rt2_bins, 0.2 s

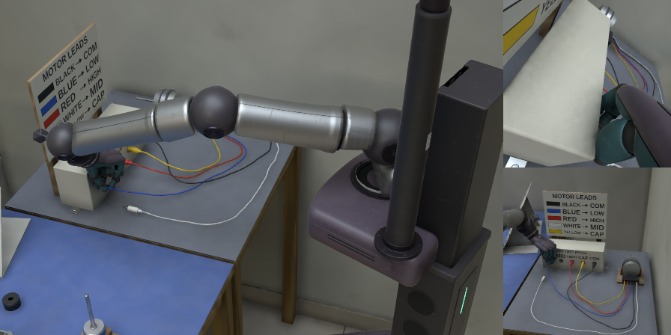R 656 259 60, 3 -1 -100, 18 -98 1, 3, tips 9 37 124, 26 55 126, 0 56 125, -10 43 56, -22 42 51. Base. Camera -471 1088 1157, 50 -61 -62, -78 -62 -1

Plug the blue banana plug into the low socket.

0 122 124 128 128 128 128 255 128 128 128 128 128 128 128 128 128 128 128 128 128 128 128 128 128 128
